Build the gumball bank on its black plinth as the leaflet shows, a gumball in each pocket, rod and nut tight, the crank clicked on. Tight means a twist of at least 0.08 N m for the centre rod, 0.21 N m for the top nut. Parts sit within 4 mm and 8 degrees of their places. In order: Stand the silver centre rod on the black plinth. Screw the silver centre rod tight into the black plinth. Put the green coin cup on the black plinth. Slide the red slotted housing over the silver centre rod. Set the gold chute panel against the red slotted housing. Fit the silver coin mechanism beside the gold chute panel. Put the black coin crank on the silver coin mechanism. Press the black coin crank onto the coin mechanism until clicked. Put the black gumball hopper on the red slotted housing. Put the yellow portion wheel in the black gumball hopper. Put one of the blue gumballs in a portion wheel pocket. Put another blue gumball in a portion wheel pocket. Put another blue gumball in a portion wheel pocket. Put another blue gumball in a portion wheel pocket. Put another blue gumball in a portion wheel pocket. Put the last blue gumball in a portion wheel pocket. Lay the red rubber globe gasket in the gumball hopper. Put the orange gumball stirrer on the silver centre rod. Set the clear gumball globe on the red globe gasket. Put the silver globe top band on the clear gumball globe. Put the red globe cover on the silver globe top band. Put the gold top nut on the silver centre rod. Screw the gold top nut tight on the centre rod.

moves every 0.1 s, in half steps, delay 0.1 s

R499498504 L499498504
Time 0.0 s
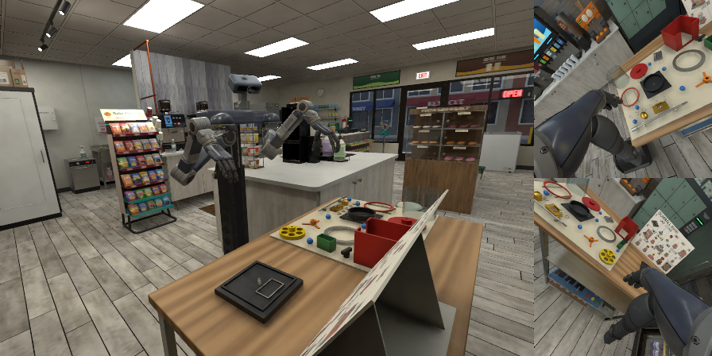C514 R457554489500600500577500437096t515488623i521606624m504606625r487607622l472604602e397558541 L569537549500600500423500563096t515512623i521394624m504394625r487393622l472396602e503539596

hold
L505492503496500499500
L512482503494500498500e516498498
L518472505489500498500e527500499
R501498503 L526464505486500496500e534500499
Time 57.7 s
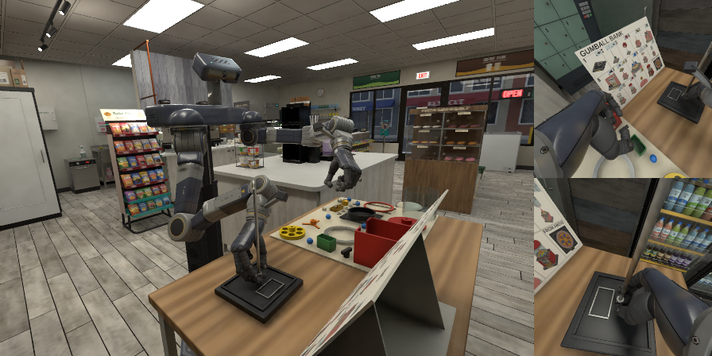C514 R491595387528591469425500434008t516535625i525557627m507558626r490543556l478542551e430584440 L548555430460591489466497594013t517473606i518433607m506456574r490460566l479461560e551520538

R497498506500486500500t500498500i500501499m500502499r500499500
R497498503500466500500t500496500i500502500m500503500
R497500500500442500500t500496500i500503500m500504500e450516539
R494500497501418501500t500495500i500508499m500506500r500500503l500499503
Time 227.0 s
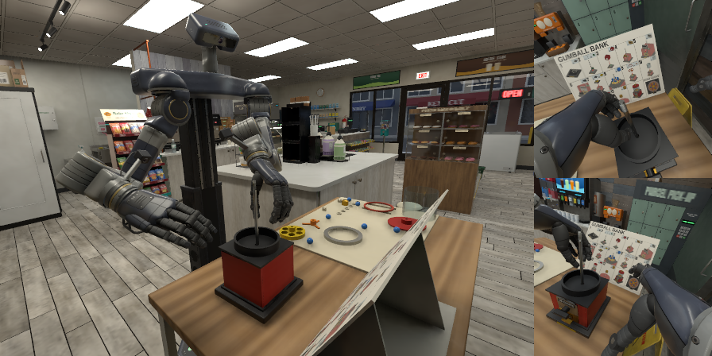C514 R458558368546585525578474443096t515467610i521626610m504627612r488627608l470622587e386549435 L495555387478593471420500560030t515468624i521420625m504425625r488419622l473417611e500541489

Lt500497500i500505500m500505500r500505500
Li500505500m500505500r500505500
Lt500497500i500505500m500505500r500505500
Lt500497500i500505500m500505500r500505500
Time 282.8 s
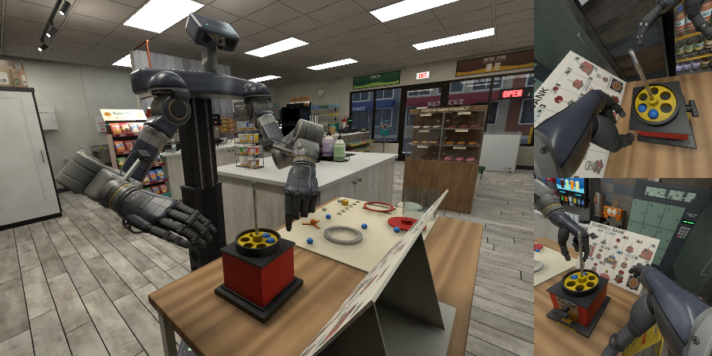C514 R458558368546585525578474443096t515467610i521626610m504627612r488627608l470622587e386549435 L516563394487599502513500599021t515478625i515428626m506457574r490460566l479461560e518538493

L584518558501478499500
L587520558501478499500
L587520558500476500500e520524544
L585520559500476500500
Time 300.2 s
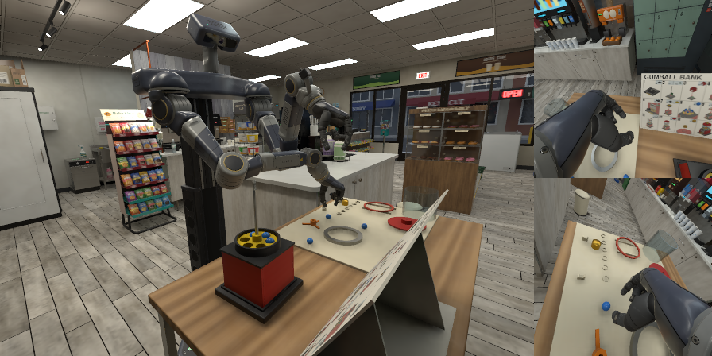C514 R562586489497599510595500530021t515522624i515572626m506543574r490540566l478539560e470538438 L546520419489590459403498523016t515475624i515432625m506457575r490460566l479461559e517537491

hold
hold
hold
R497516508
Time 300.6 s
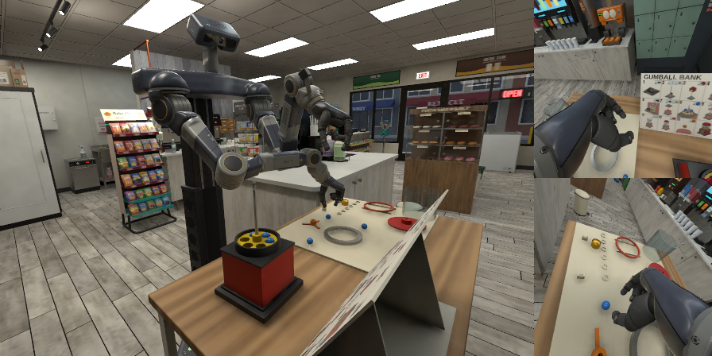C514 R562586489497599510595500530021t515522624i515572626m506543574r490540566l478539560e470538438 L546520419489590459403498523016t515475624i515432625m506457575r490460566l479461559e517537491

R494534514499500499500
R493544515
R493548513
R496544507
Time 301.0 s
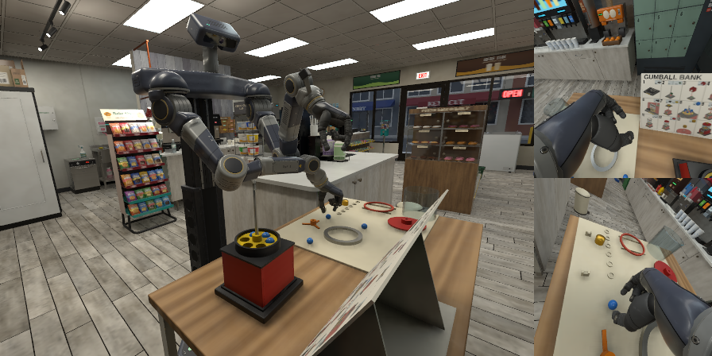C514 R561595492497599510595500530021t515522624i515572626m506543574r490540566l478539560e469541441 L546520419489590459403498523016t515475624i515432625m506457575r490460566l479461559e517537491

R497536503
R497520503
hold
hold
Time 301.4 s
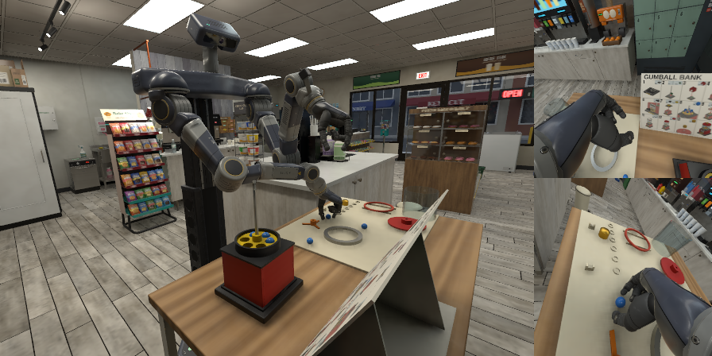C514 R561600492497599510595500530021t515522624i515572626m506543574r490540566l478539560e469542443 L546520419489590459403498523016t515475624i515432625m506457575r490460566l479461559e517537491

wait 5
Rt500505500i500495500
hold
Ri500494500
Rt500504500i500494500
R496500501i500494500
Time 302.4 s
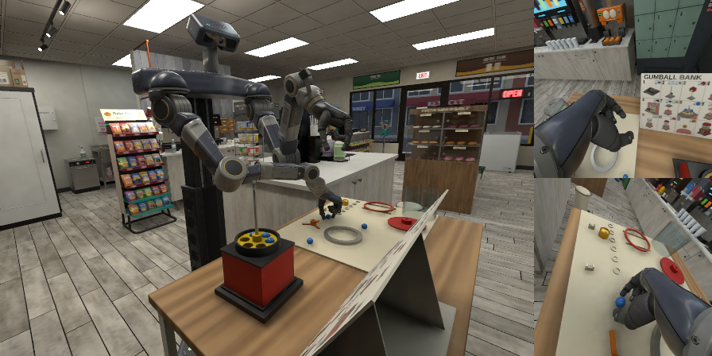C514 R561600492497599510595500530014t515527624i515568626m506543574r490540566l478539560e469542443 L546520419489590459403498523016t515475624i515432625m506457575r490460566l479461559e517537491

Rt500503500i500493499
Rt500503500i501493499
Rt501500500i500497499
Rt501505499i501494499m500500499r500500499l500500499
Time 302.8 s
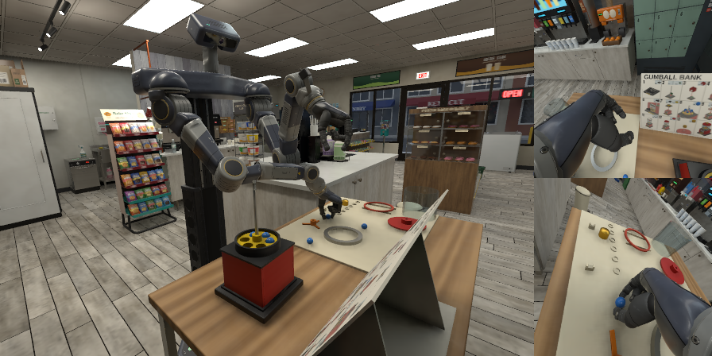C514 R561600492497599510595500530009t515529624i515563626m506543574r490540566l478539560e468542443 L546520419489590459403498523016t515475624i515432625m506457575r490460566l479461559e517537491

Rt500507498i501492498m500500497r500500497l501500497
Rt500508498
Ri501491497m500500497r500500497l501501497
Rm500500497r500500497
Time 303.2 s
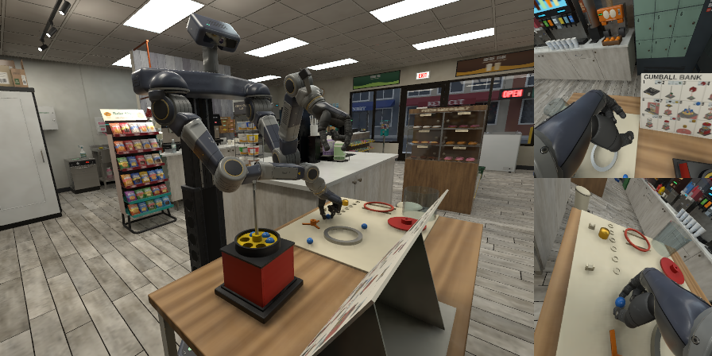C514 R561600492497599510595500530008t515530624i515562626m506544572r490540564l479539557e468542443 L546520419489590459403498523016t515475624i515432625m506457575r490460566l479461559e517537491

Ri501492498m500500497r500500497l500500498
Rm500500497r500500497l500500498
R497486500
R497466497m500500497r500501498l500501498e506490486
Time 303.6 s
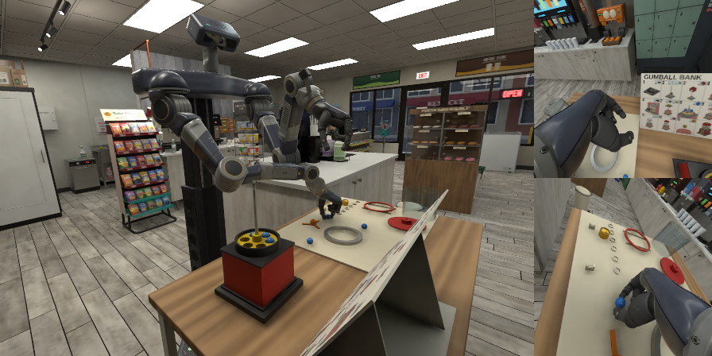C514 R561600492497599510595500530008t515529624i515562626m506544568r490540560l479540554e468542443 L546520419489590459403498523016t515475624i515432625m506457575r490460566l479461559e517537491

R495458480497502500500e500488477
R488470453496506501500e486496471
R483486428494508503500m500501498r500501499e475504466
R477498408493510504500e468508464
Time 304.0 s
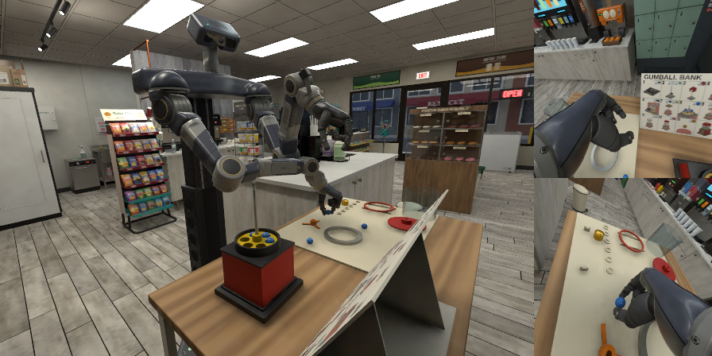C514 R559593485497600508596501527008t515529624i515562626m506544565r490541559l478541553e465541436 L546520419489590459403498523016t515475624i515432625m506457575r490460566l479461559e517537491

R476502398493512504500e464508463
R478504396494512503500e462506464
R476500398494512503500
R472494399497512503500
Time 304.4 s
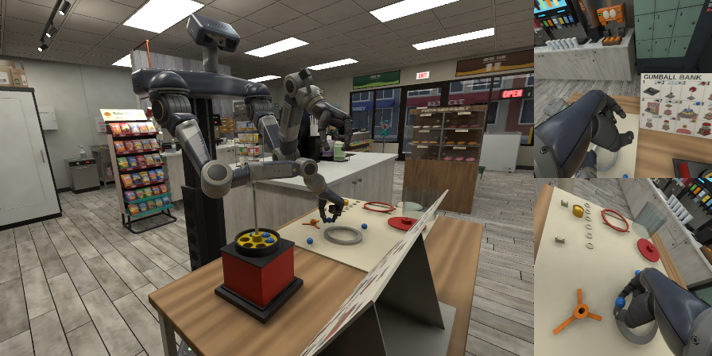C514 R555594462495600503598504518009t515529624i515562626m506545564r490542558l478541553e457543428 L546520419489590459403498523016t515475624i515432625m506457575r490460566l479461559e517537491

R469486399499510501500
R465478403499510501500
R462470406500508500500e460496467
R459462409500508500500e460492467
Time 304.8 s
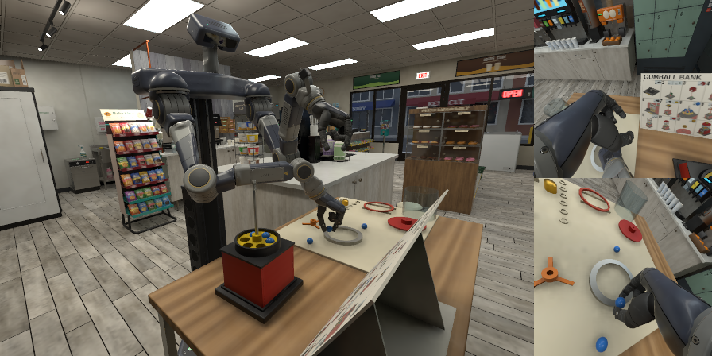C514 R548590439494600503599505510009t515529624i515562626m506545564r490542558l478541553e447544422 L546520419489590459403498523016t515475624i515432625m506457575r490460566l479461559e517537491

R455454413500508500500e461490471
R453446420501506501500e462490472
R452440427501504501500e467488471
R452436430e469484471
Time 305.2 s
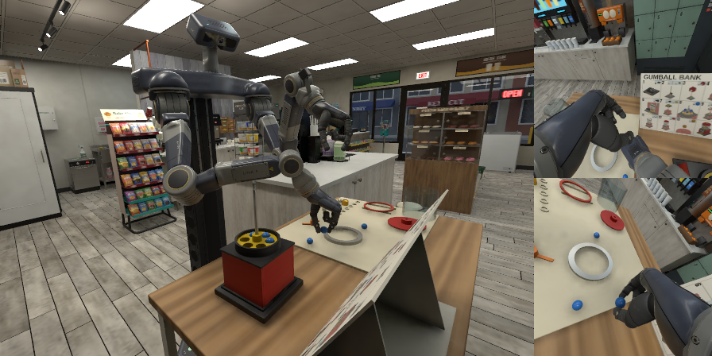C514 R538580420495600504600505505009t515529624i515562626m506545564r490542558l478541553e438542415 L546520419489590459403498523016t515475624i515432625m506457575r490460566l479461559e517537491

R450436431501502499500e471480473
R450434431503504500500
R449434433501504501500
R450432434500504500500
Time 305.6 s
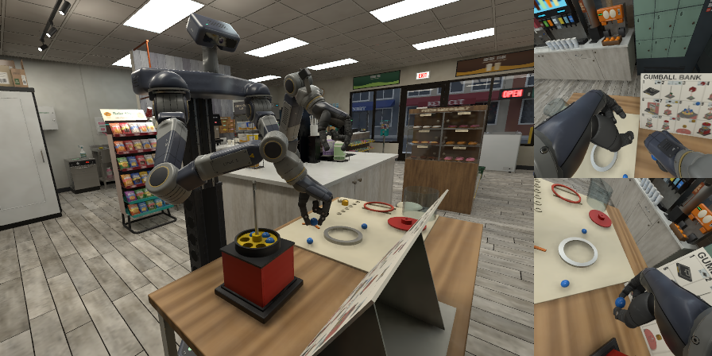C514 R527565404496600505600504502009t515529624i515562626m506545564r490542558l478541553e431538410 L546520419489590459403498523016t515475624i515432625m506457575r490460566l479461559e517537491

R450434434
R449436433503504500500
R440450435504506499500e469474477
R425474442504508499500e452492491
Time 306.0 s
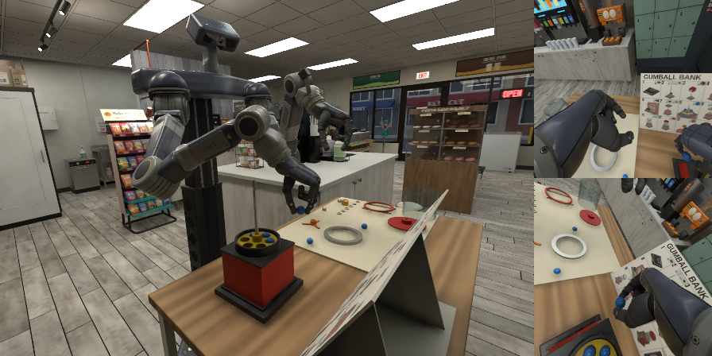C514 R516551389497600506600503499009t515529624i515562626m506545564r490542558l478541553e424533404 L546520419489590459403498523016t515475624i515432625m506457575r490460566l479461559e517537491

R416502453506512497500e446514510
R420530472507514496500
R437542486507512496500
R461542494506508497500
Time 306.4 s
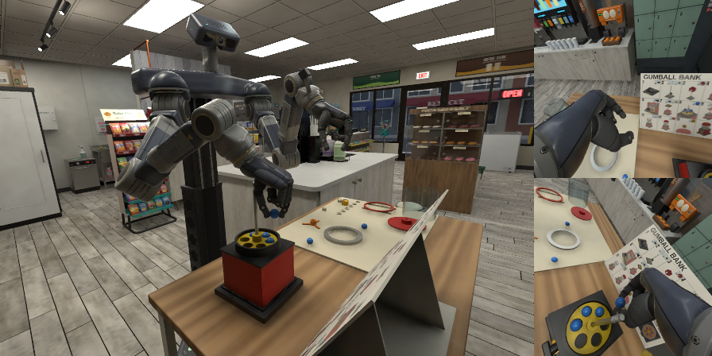C514 R499554379501599512600501490009t515529624i515562626m506545564r490542558l478541553e412539410 L546520418489590459403498523016t515475624i515432625m506457575r490460566l479461559e517537491

R479538498
R489538500
R496538501
R497538503
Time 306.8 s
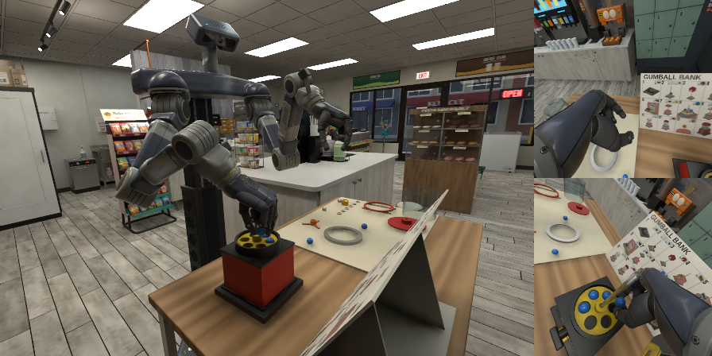C514 R494563378502599513599500488009t515529624i515562626m506545564r490542558l478541553e410543414 L546520418489590459403498523016t515475624i515432625m506457575r490460566l479461559e517537491

R499528504
hold
R500504503
hold
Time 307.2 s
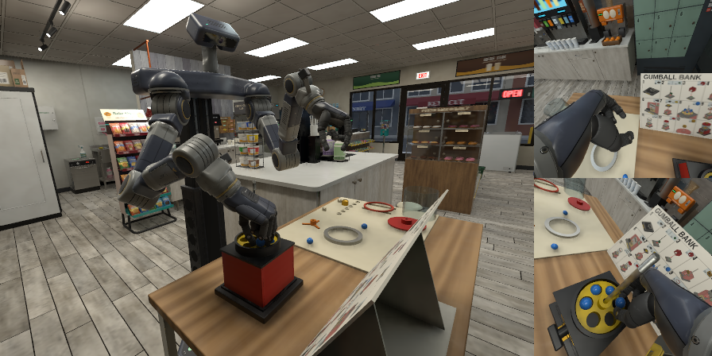C514 R494567378502599513599500488009t515529624i515561626m506545564r490542558l478541553e410545416 L546520419489590459403498523016t515475624i515432625m506457575r490460566l479461559e517537491

hold
R501506504
R503508506
hold
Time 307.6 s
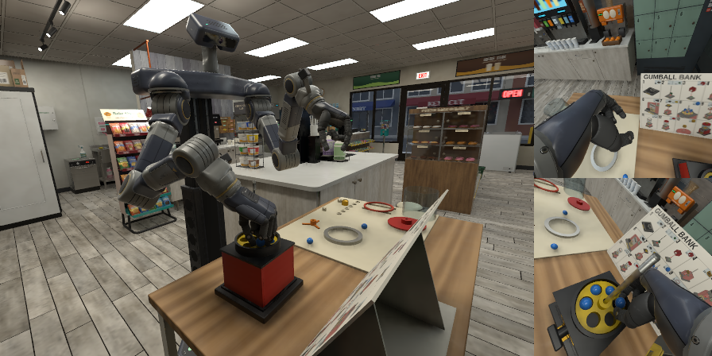C514 R494567378502599513599500488009t515529624i515561626m506545564r490542558l478541553e410545416 L546520419489590459403498523016t515475624i515432625m506457575r490460566l479461559e517537491

hold
Rt501504499i501497499
Rt500501500i500500501
Rt500499500i500502500
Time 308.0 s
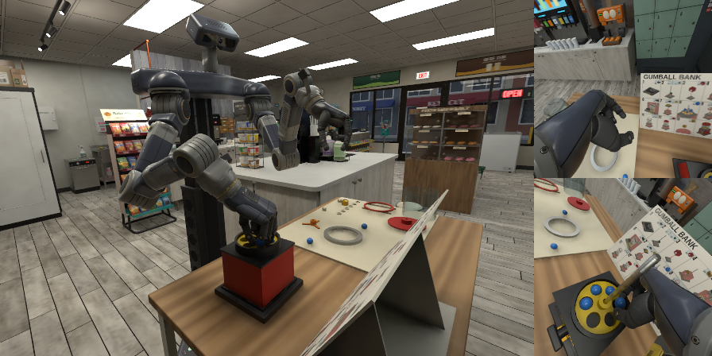C514 R494567378502599513599500488009t515528624i516561626m506545564r490542558l478541553e410545416 L546520419489590459403498523016t515475624i515432625m506457575r490460566l479461559e517537491

Rt500497500i499503500 L500498503
Rt500496500i499505500
Rt500496500i499505500
Rt500495500i499506500
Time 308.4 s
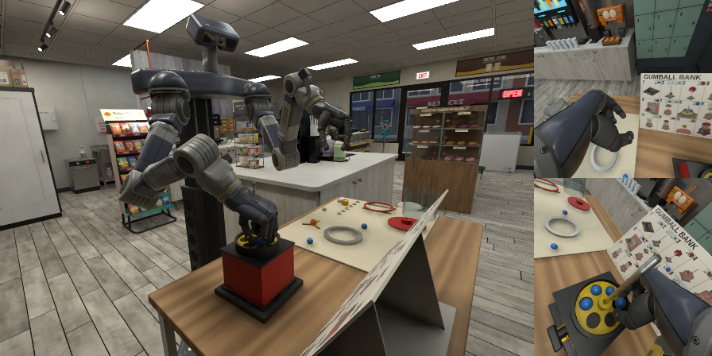C514 R494568378502599513599500488012t515527624i515562625m506545564r490542558l478541553e410545416 L546520419489590459403498523016t515475624i515432625m506457575r490460566l479461559e517537491

Ri499506501
R500498503t500494501i499507501
R500482500t501493501i499507501
R501466499t500499501i499507501
